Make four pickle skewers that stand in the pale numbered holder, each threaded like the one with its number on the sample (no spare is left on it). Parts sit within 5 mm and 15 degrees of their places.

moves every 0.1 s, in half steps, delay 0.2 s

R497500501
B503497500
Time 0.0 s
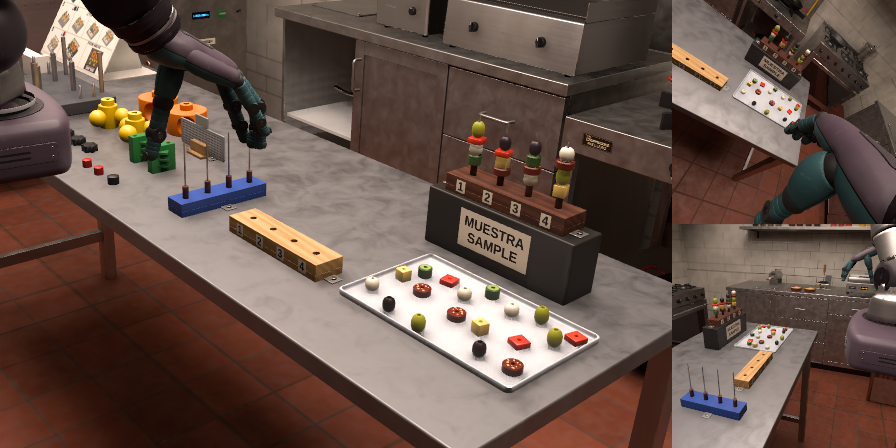C524 R470573476500600500583500556096t515488623i521606624m504606625r487607622l472604602e426480531

B511488500
B521477500
R510502498 B530467500
B536461500
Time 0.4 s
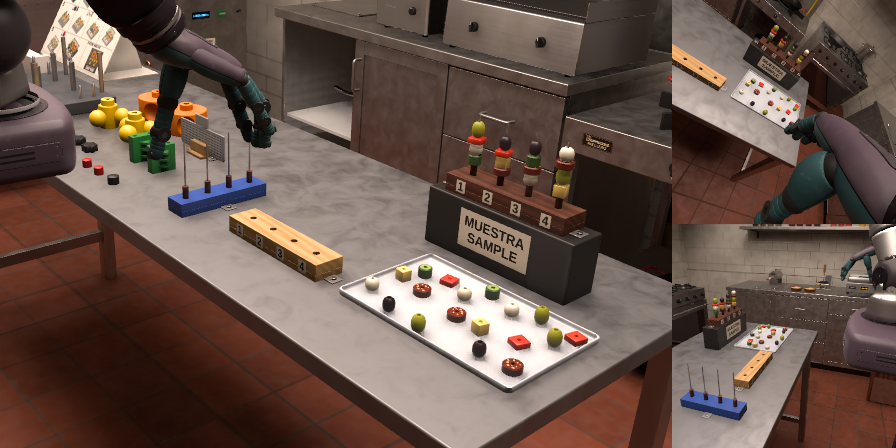C524 R475572474501600500583500556096t515488623i521606624m504606625r487607622l472604602e432480529

B539459501
B537462501
B531467500
B523475500
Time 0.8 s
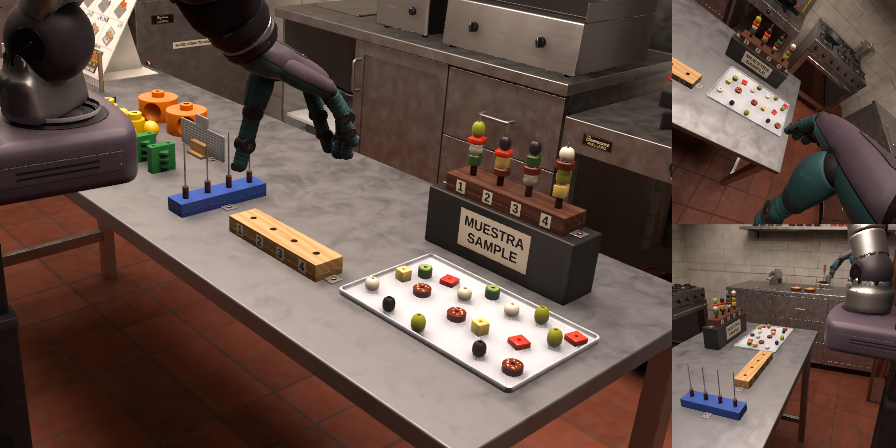C524 R500573469500600500583500556096t515488623i521606624m504606625r487607622l472604602e455480524

B513486500
hold
hold
hold
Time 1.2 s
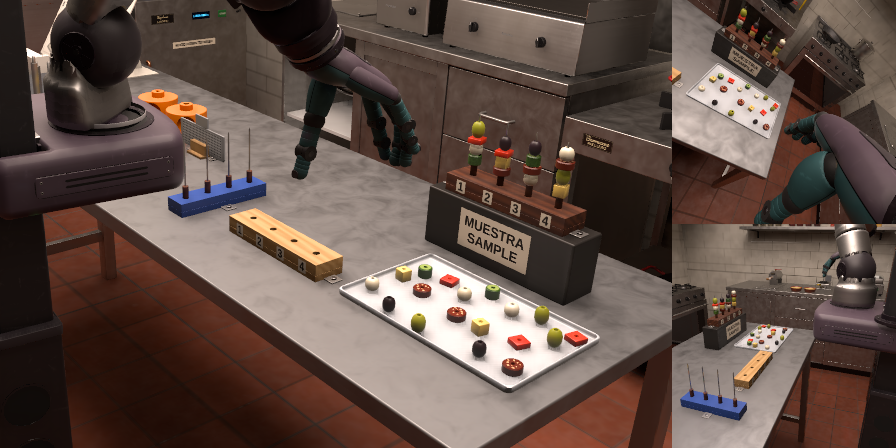C524 R510573467500600500583500556096t515488623i521606624m504606625r487607622l472604602e465480522

hold
hold
hold
hold
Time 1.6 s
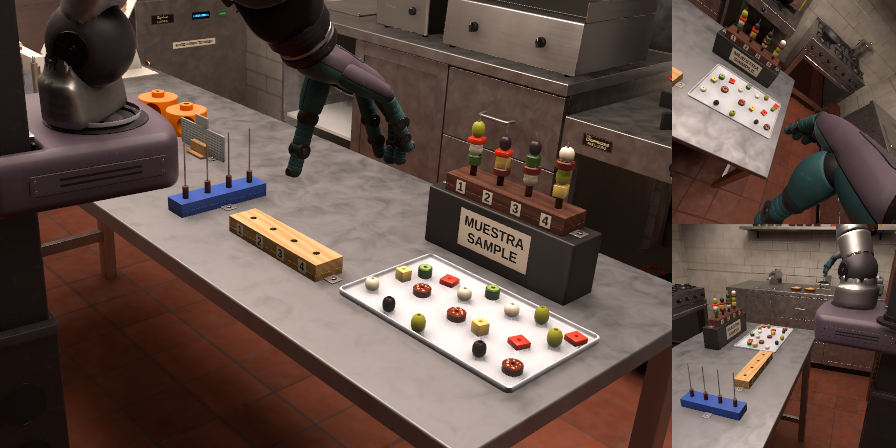C524 R509573467500600500583500556096t515488623i521606624m504606625r487607622l472604602e465480522

hold
Rm500499500
Ri498500500m500488501r500494501l500499500
Ri496500500m500457488r500467498l502482507
Ri495500500m502442464r502439474l505451500
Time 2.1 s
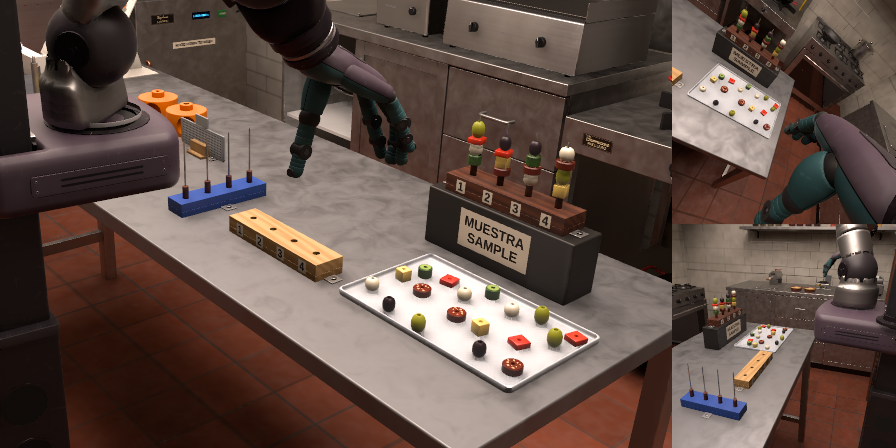C524 R509573467500600500583500556096t515488623i521606624m504603626r487605622l472604602e465480522

Rm502457455r502445453l507438474
Ri498500500m502481466r504470452l505457454
Rr502495472l503486462
Rm500498493r500500489l501500481
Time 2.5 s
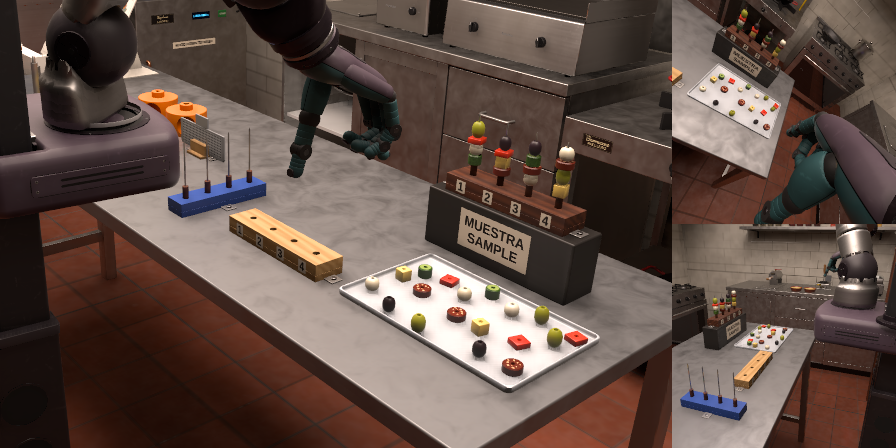C524 R509573467500600500583500556072t515488623i516604624m506545582r490540579l478539580e465480522

Rm500500495r500500495l501501493
R498498505t500510501i500490501
R494492513t500512501i500489501
R490490531t500514501i500487501
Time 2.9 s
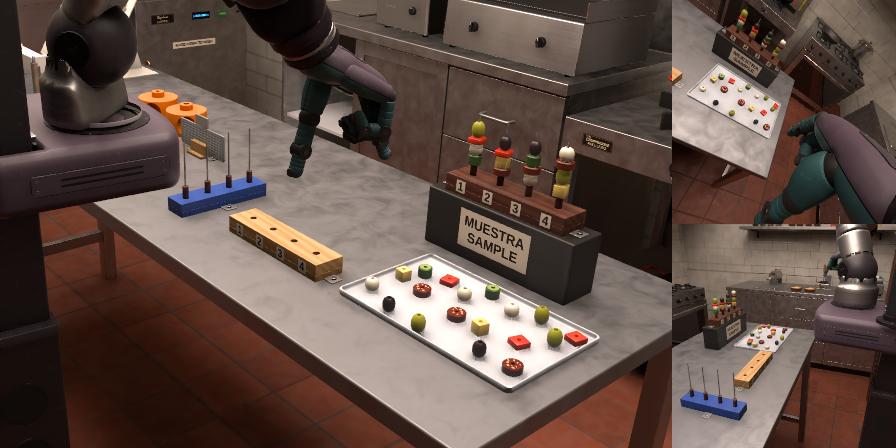C524 R509573467500600500583500556068t515490624i515603625m506544574r490540567l479539560e465480522

R483492556t500512500i500487500
R476498586t500513500i500487500
R469508611t500513500i500488500
R465518629502500501500t500512500i500488500
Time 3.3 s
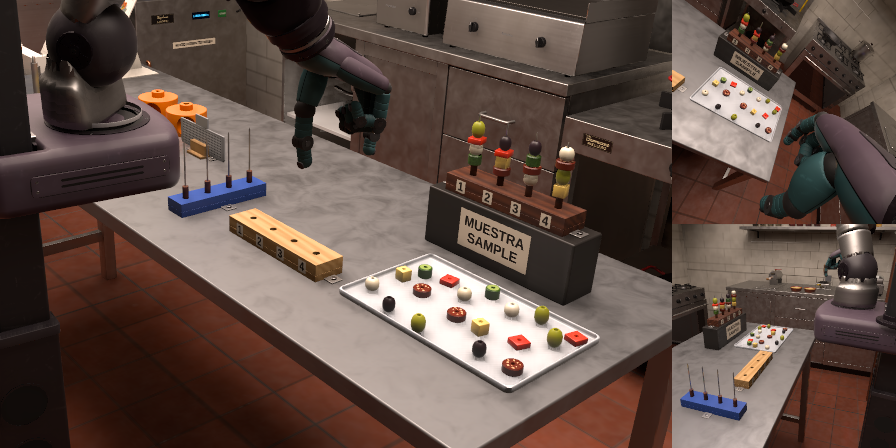C524 R507572474500600500583500556042t515507624i515584625m506544574r490540566l479539560e458477526

R464528637504498502500t500510500i500488500
R464534637505498502500t500509500i500488500
R464540637505498504500t500509500i500495500
R464542635506498505500t500504500i499495500
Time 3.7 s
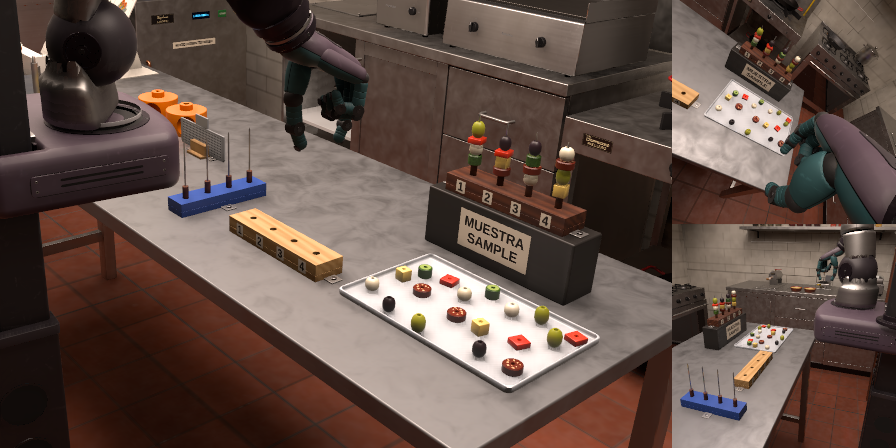C524 R502575495499600501583500556021t515521624i516570625m506544574r490540566l479539560e438472531

R464546635506496505500t501507498i501491498r500500499l500500499
R463548633508496506500t500502500i500498500r500501500l500499500
R463550633508496506500t500510498i501491498m500500499r500500499l500500499
R464552631510498507500t499500501i499503501m500500501r500500501l500500501
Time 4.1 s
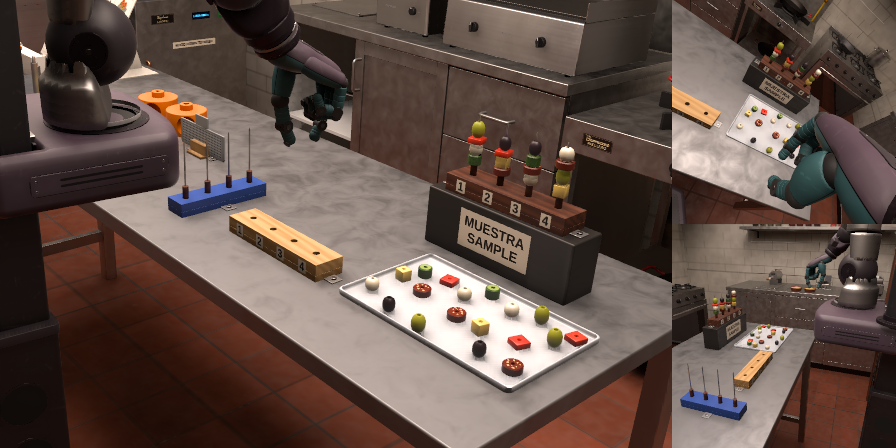C524 R496583517496600505582500557009t516528624i516562625m506544574r490540566l479539559e424471530

R466552632510498507500m500500501
R467554630510496507500
R467554630510496507500
R465556629510496507500l500500499
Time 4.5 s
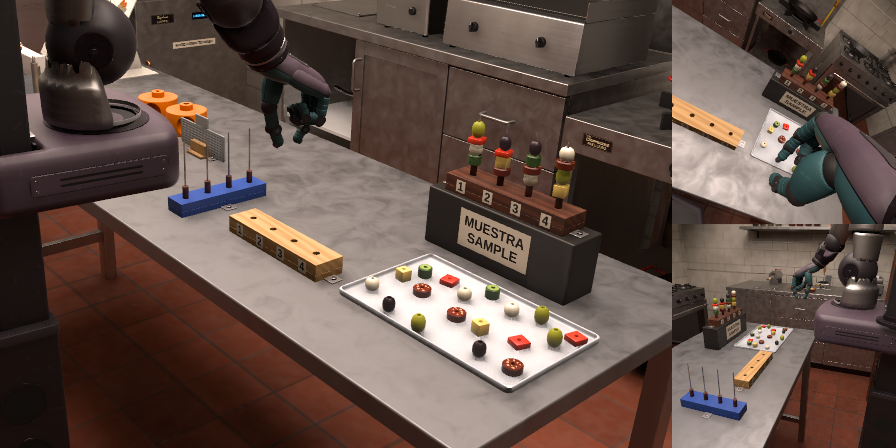C524 R491591539493599510581500559010t515529624i515564625m506544575r490540567l479539560e423471529

R465558629510498507500
R464558627510498507500
R464560627510498507500
R465560625510498507500e593524600
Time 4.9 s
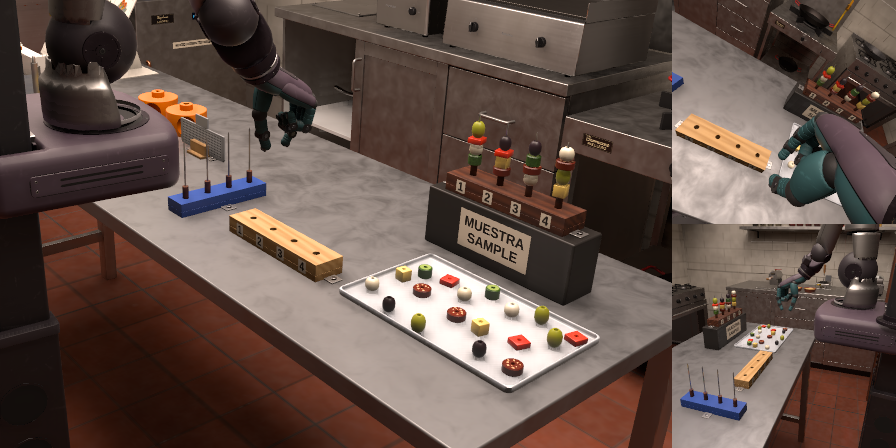C524 R486600560488598515580501560011t515529625i515565625m506544575r490540567l478539559e433471534

R467562626511498505500e586536619
R469562626511498505500
R470564627511498505500
R470564627511496505500
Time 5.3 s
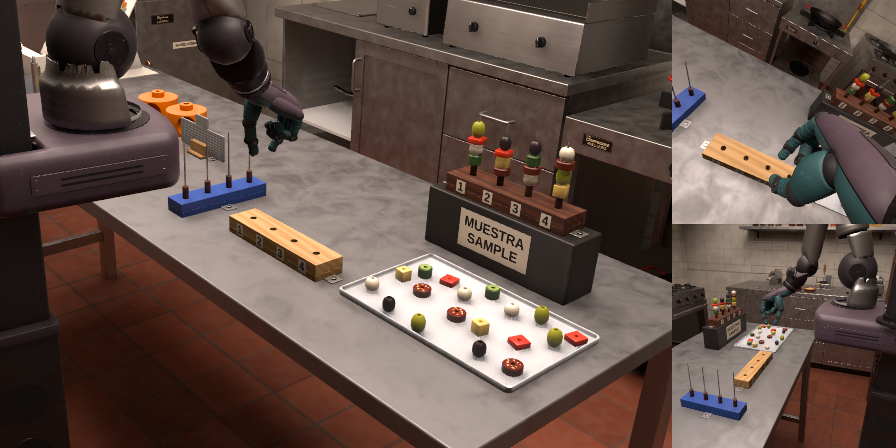C524 R480610580484597519579501562011t515529625i515565625m506544575r490540567l478539559e447476551

R470564627511496505500
R469564626510498507500
R467566626510498507500e492574624
R465566625508498506500e469578625
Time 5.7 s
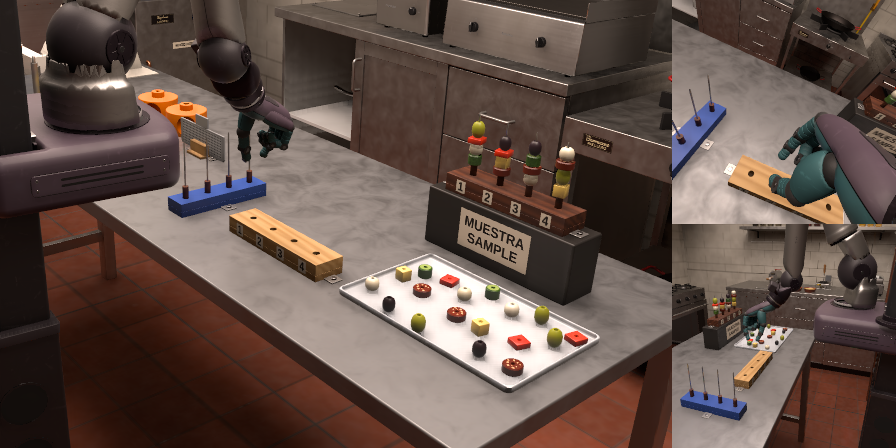C524 R475620601480595524577500563011t515529625i515565625m506544575r490540567l478539559e453486571

R465568625507498503500e432584629
R465568620505498502500e390594630
R465568614e358606622
R469564602e345610603
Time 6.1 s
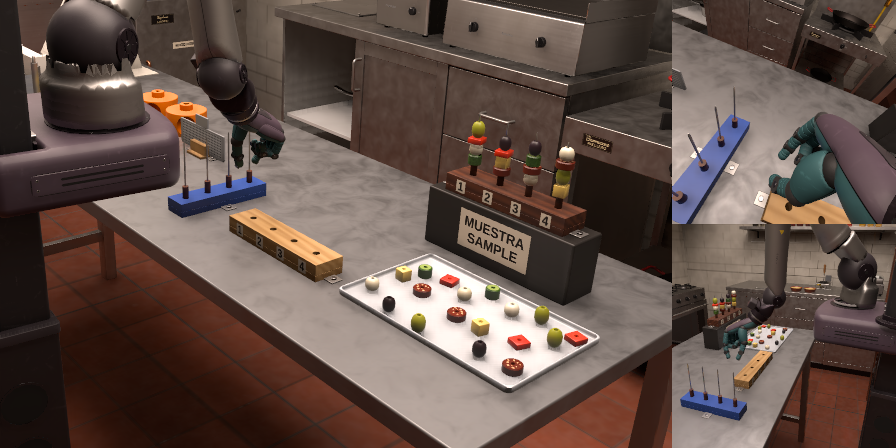C524 R470631622477593527577501564011t515529625i515565625m506544575r490540567l478539559e445498592

R472558586503500499500e356606579
R477548564503500499500e380592555
R483536543e409574535
R489522524e436552519
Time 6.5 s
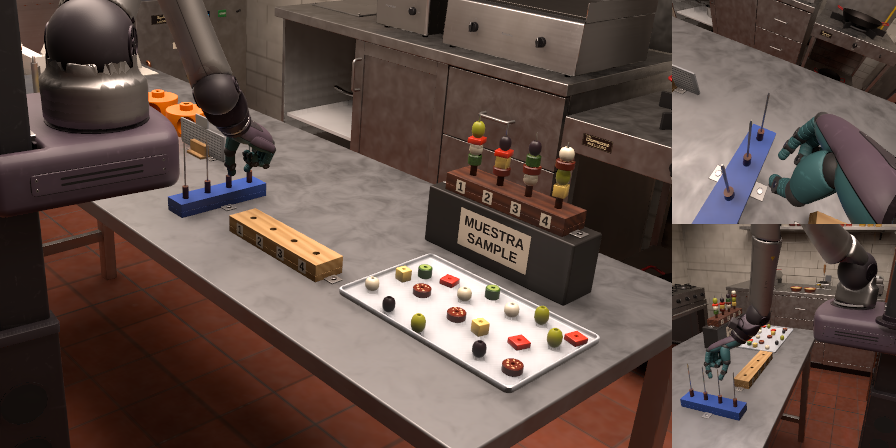C524 R465641637476593528576500565011t515529625i515565625m506544575r490540567l478539559e423515606

R495512511
hold
hold
hold
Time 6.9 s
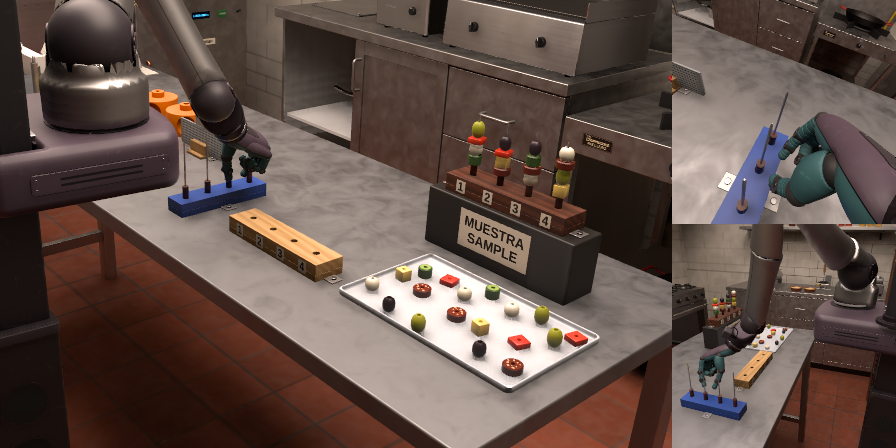C524 R464644640476593528576500565011t515529625i515565625m506544575r490540567l478539559e415521609

R499498497
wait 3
R498498495
hold
hold
R500498496
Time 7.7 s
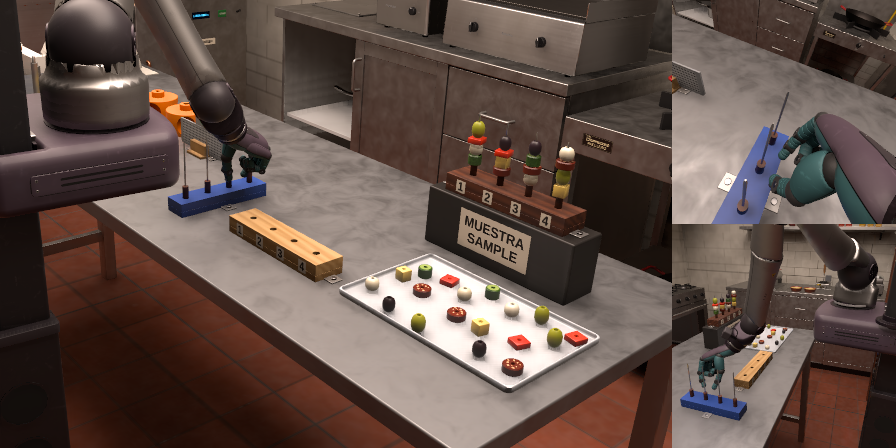C524 R464644640476593528576500564011t515529625i515565625m506544575r490540567l478539559e415521609

hold
hold
R497504501e483514503
R491510505e464528506
R486516511e448540507
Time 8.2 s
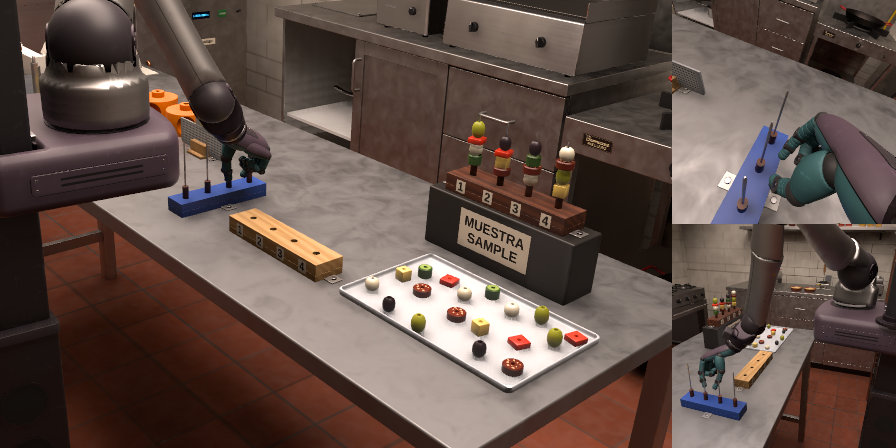C524 R464644640476593529576500564011t515529625i515565625m506544575r490540567l478539559e414521609

R482518516e440546506
R483514518e444542503
R484510517t500506500i500495500e452532500
R489506510e466522498
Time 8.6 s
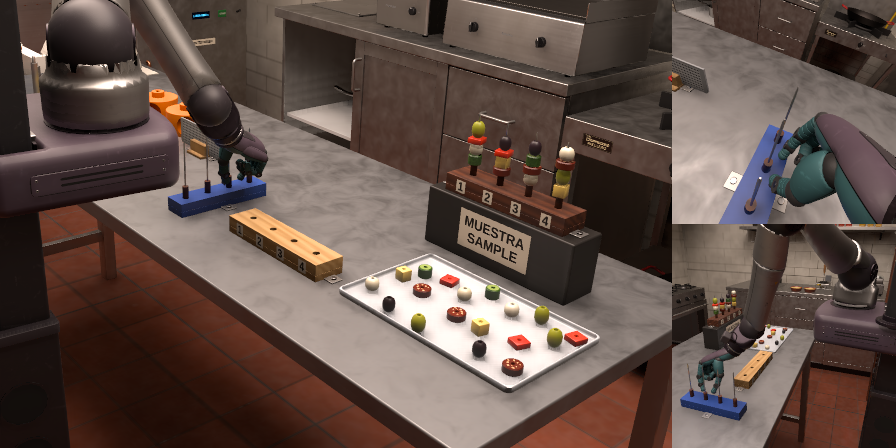C524 R462647642476593528576500565011t515529625i515565625m506544575r490540567l478539559e406528610

R492502507t500506500i500494500e481514498
Rt500505500i500494500e487508499
Rt500505500i501494500
R499500497t501502499i501497499r500500499
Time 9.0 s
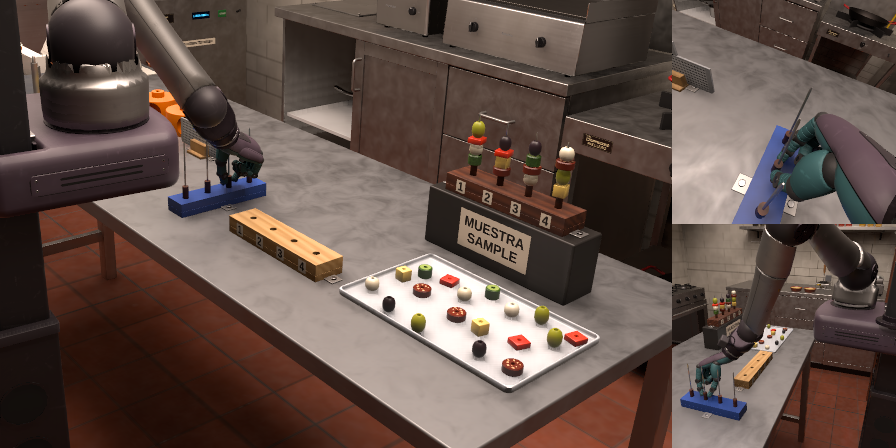C524 R460648644476593529576500564002t515535625i516559626m506544575r490540567l478539559e402530610

Rt501507497i501493497m500500498r500500498l501500499
Rt501508497i501492497m500500497r500500497l501500497
R499498497t501510497i501492497m500500497r500500497
R499488497m500500497r500500497l501500497
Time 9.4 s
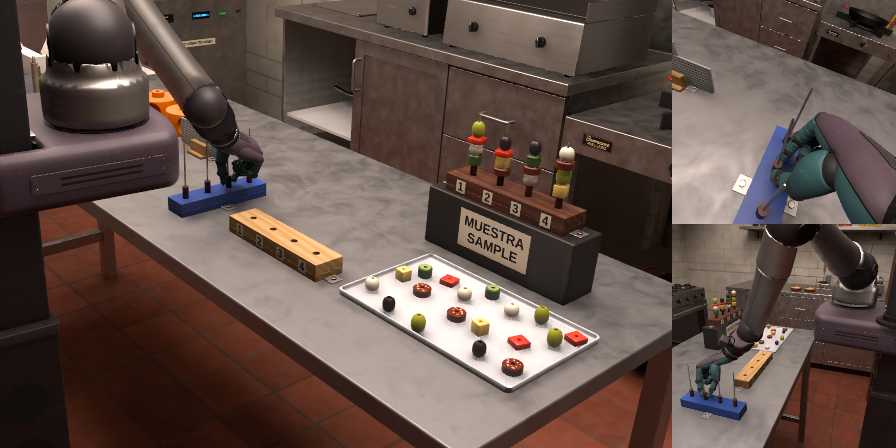C524 R460648644476593528576500564000t515535624i516557626m506544573r490540565l479539558e402531610

R499478497i501492497m500500497r500500497
R499464497i501491497m500500497r500500497l500500498
R500454496m500500497r500500497l500500498
R502448492m500500497r500500497l500500498
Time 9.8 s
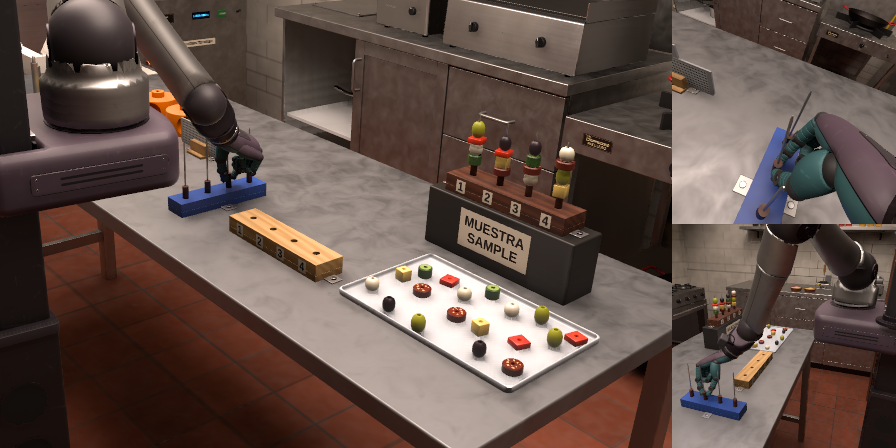C524 R460646644476593529576500564000t515536624i516557625m506544569r490540561l479539555e401528609

R507448481m500500497l500501498
R516454457
R527464431m500500497r500501498l500501499
R538474403e537484501
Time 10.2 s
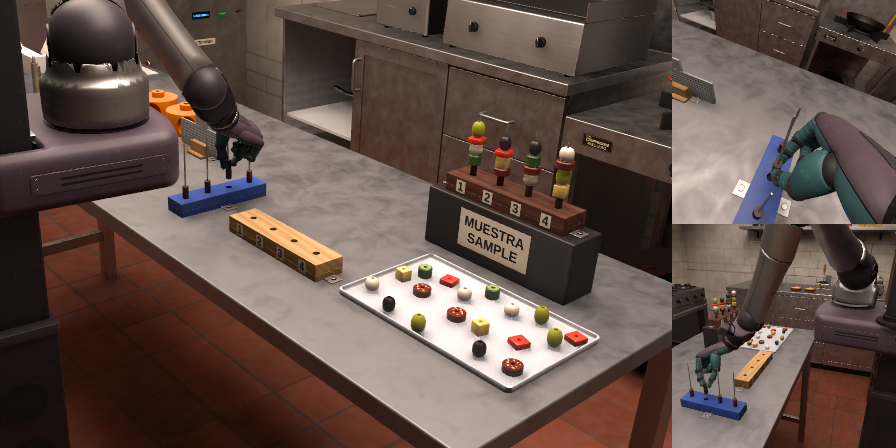C524 R461638642476593528576500564000t515536624i516557625m506544566r490540558l479540552e402520605

R544482384
R547488374m500501498r499501499l500501499
R548494372
R543502383
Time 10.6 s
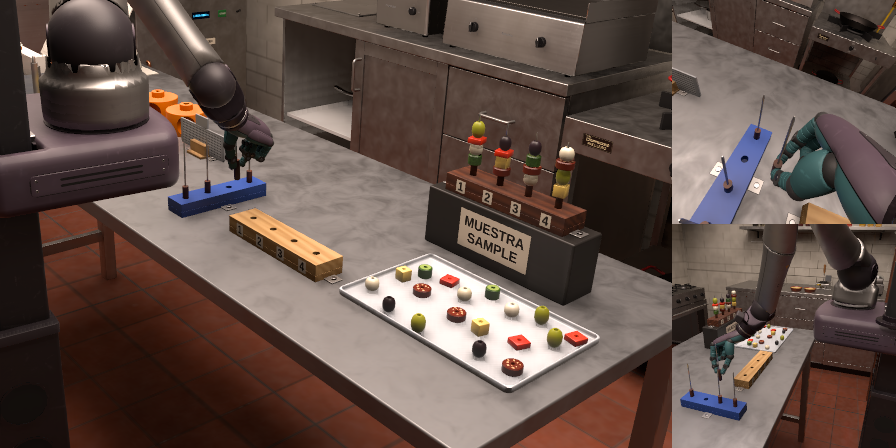C524 R468634625476593529576500564000t515536624i516557625m506545564r490541557l478541552e409519607

R539512397r500502499
R527524422
R519536445
R511538467
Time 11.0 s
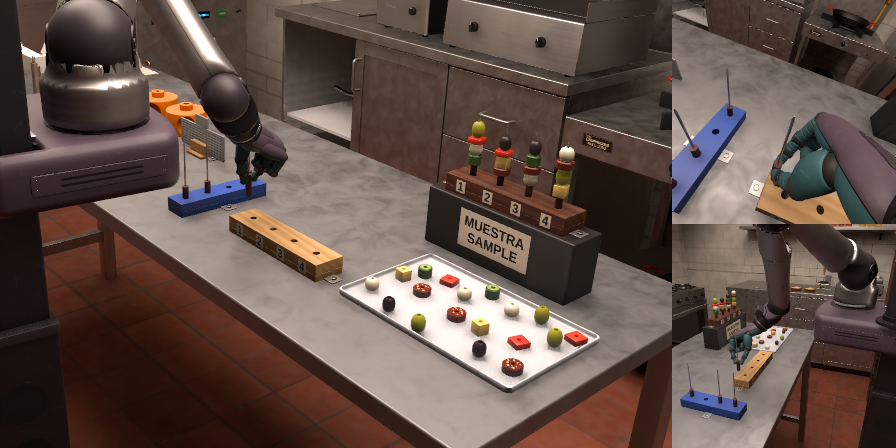C524 R474636609476593528576500564001t515536624i516557625m506546563r490543556l478542551e420526612

R507532481
R502520490
hold
hold
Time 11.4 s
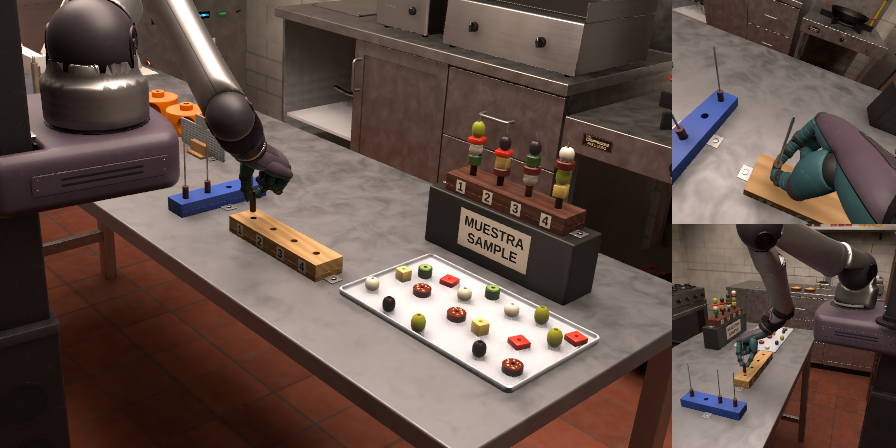C524 R475641605476593528576500565001t515536624i516557625m506546563r490543556l478542551e425534614

hold
hold
R500502496505500504500
R503504493509500509500
R503508493510500507500
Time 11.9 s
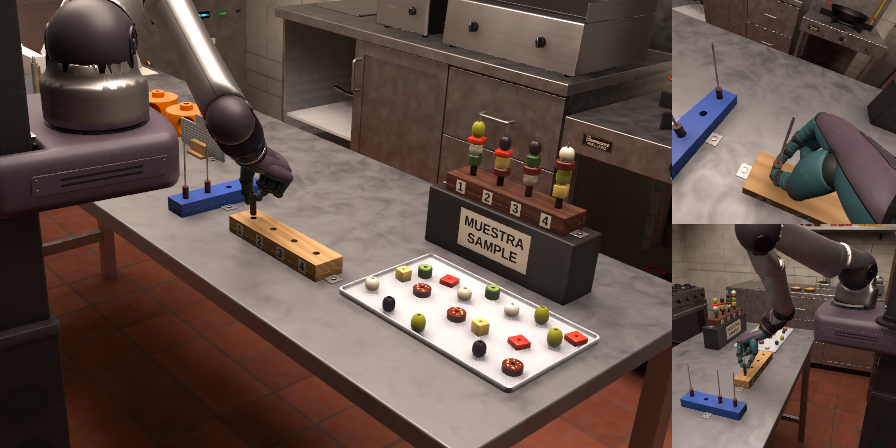C524 R475642605476593529576500565001t515536624i516557625m506546563r490543556l478542551e425535615

R503510493
R500514496504500502500
R499516497
R499520497
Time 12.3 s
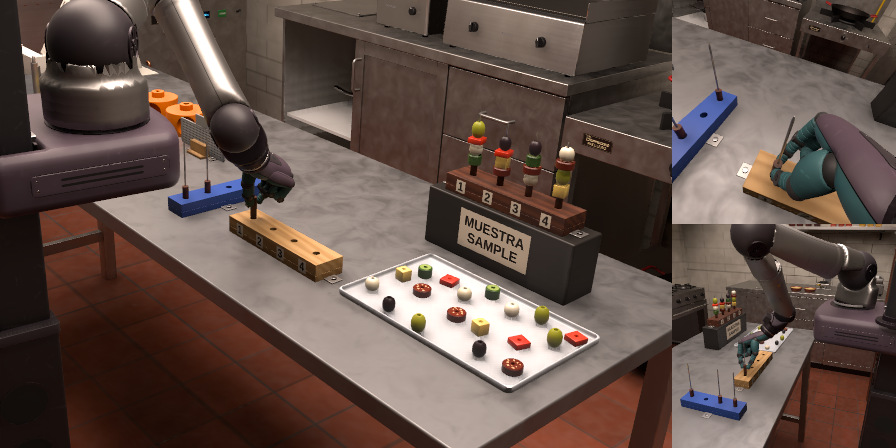C524 R476643604473591533576499564001t515536624i516557625m506546563r490543556l478542551e430538615

R499522497
R499520497
R500516496
hold
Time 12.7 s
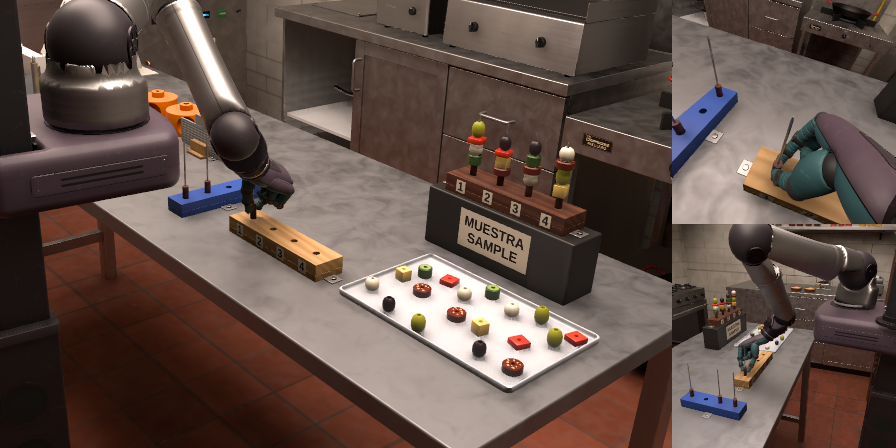C524 R476647604473590533576500565001t515536624i516557625m506546563r490543556l478542551e431541616

R499504497
hold
hold
hold
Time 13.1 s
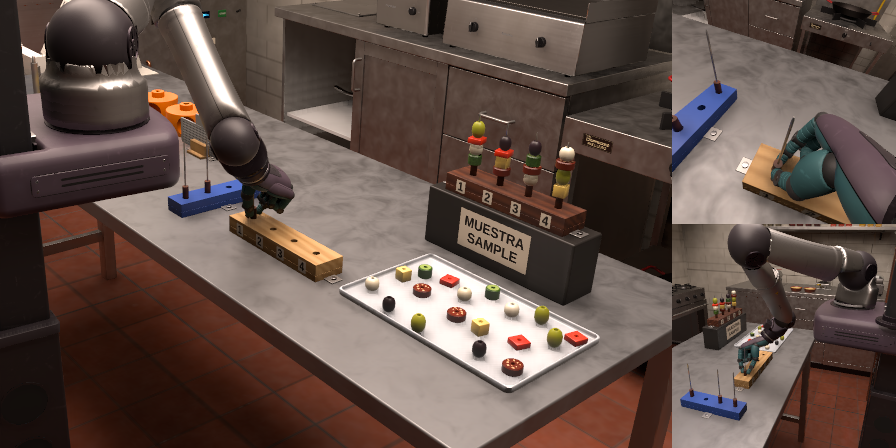C524 R476648604473590533576500565001t515536624i516557625m506546563r490543556l478542551e432543616

Rt501505499i501496499
R502496496t501500500i500499500
R507492490t500498500i500502500
R515486481t500496500i500504500
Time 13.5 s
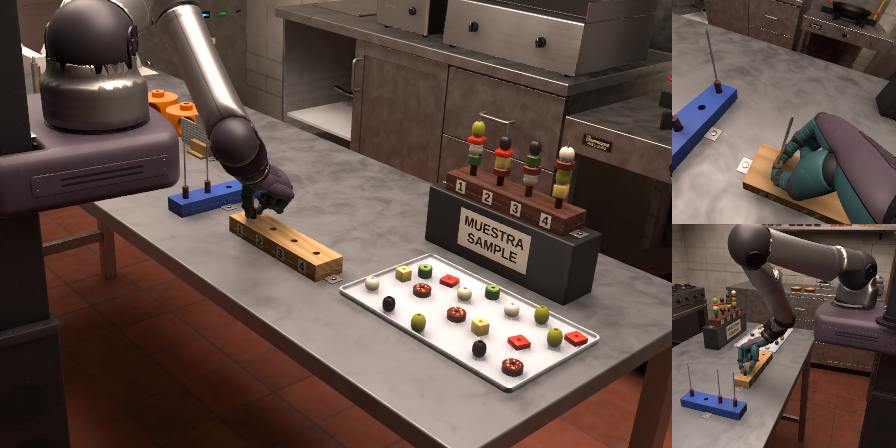C524 R476648604473590533576500565001t515535624i516558626m506546563r490543556l478542551e432543616

R532476464t500494500i499506500m500500502r500499502l500499501
R554468450t500495500m500498506r500497503l501497503
R582466441498498499500t500491500i499509500m500499504r500498506l501498505
R603470437496494498500m500499506r500499504e592524487
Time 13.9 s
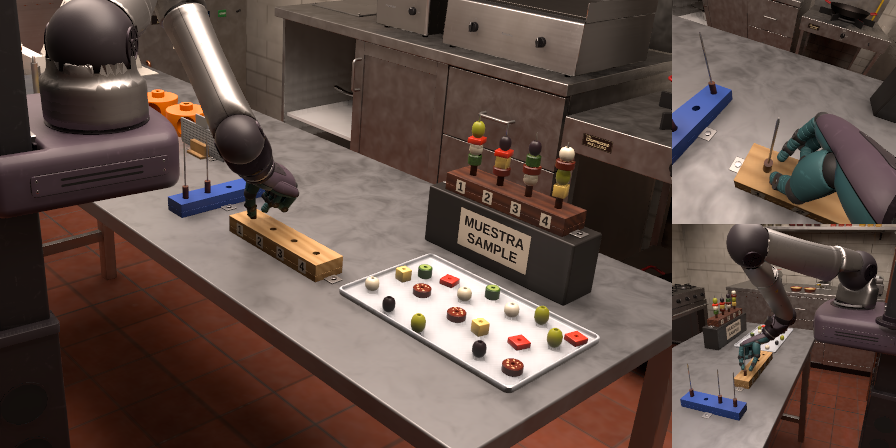C524 R480645600473591533576499564009t515530625i515563626m506545565r490541557l478540552e437543616

R620474436494488495500m500501504l500500502e599534481
R628480437493482492500m500501504r500500502l500500502e600542478
R630482436490478489500m500500502
R632486437488476488500m500500502r500500502
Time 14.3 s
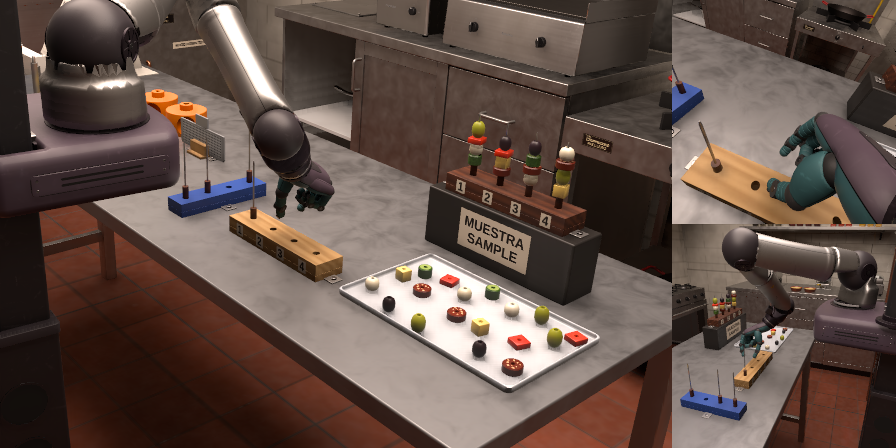C524 R498641591473592529573500568019t515523624i515571626m506545571r490540562l478539556e452547613

R632488437488474488500r500500502l501500502e597540461
R632492437488474488500m500500502r500500502e595544456
R632496437489474486500r500500502e593546450
R629502438491476487500l500500501e594542444
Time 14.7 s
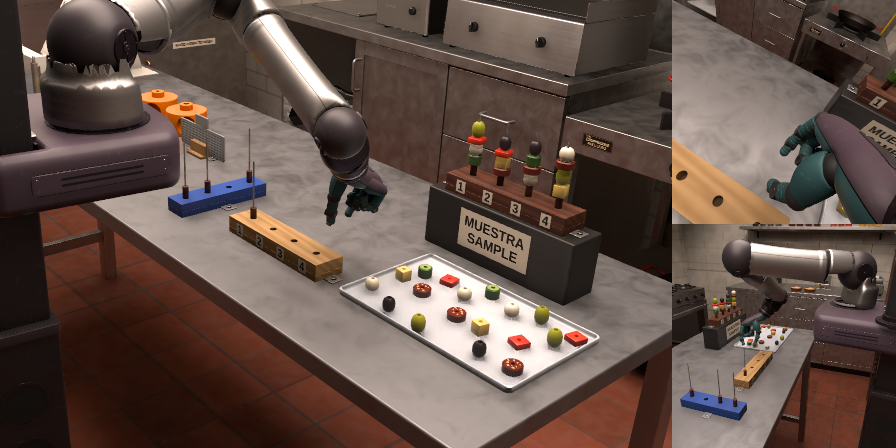C524 R519639581476595519563500578020t515523624i515571626m506544573r490540564l479539559e468553608

R624510440492480488500m500499501r500500501
R616518443494484489500
R597528452495488491500e569538441
R577534462e555540448
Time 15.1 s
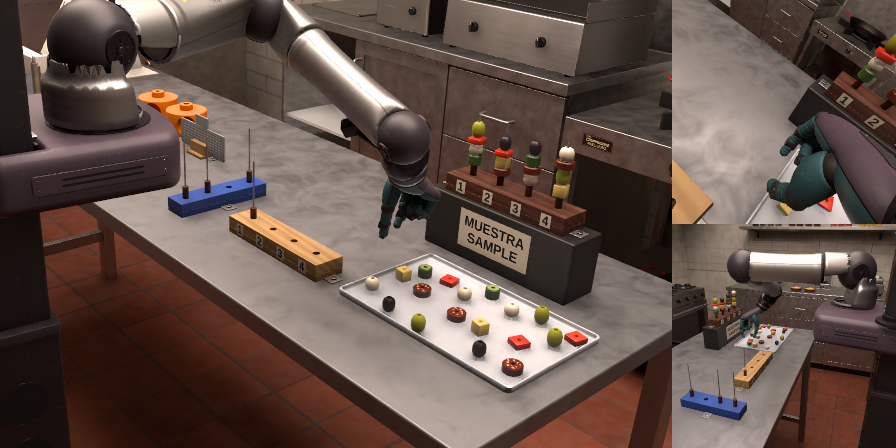C524 R540641571480597512553500585019t515523624i515571626m507543574r490540566l479539560e482559598

R548534476
R526528486
R512518492
R503510497
